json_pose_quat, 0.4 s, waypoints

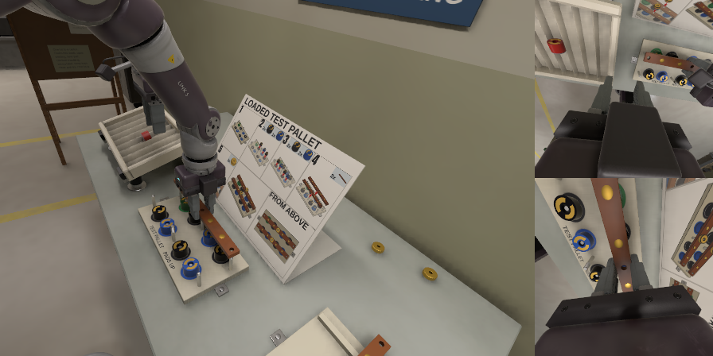R 506 -16 79, 0 0 -100, 100 0 0, 26. L 482 184 215, 0 0 -100, 0 -100 0, 40. Base. Camera 311 -454 514, 54 62 -57, 80 -59 11
{"right": {"position": [0.506, -0.016, 0.079], "rotation": [0.001, -0.708, -0.706, -0.001], "gripper": 0.026}, "left": {"position": [0.482, 0.184, 0.215], "rotation": [0.001, -1.000, -0.001, -0.002], "gripper": 0.040}, "base": [0.000, 0.000, 0.000]}

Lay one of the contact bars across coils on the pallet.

{"right": {"position": [0.506, -0.016, 0.070], "gripper": 0.000}, "left": {"position": [0.481, 0.184, 0.215]}}
